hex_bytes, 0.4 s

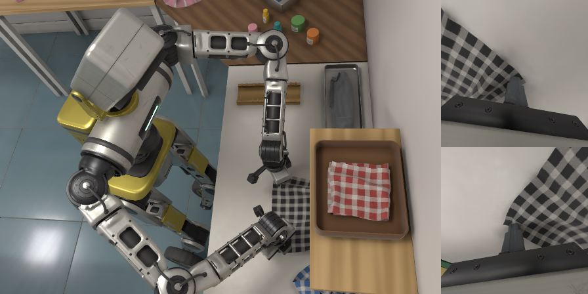R -35 1208 276, 3 100 -4, 73 0 68, 0. L -20 1208 503, 5 100 2, -37 0 93, 0. Base. Camera 1222, -15 88 46, 98 17 0

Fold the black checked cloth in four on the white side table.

8067F77F780D80F82AFB08068037EF7F88067D6FFF800800800
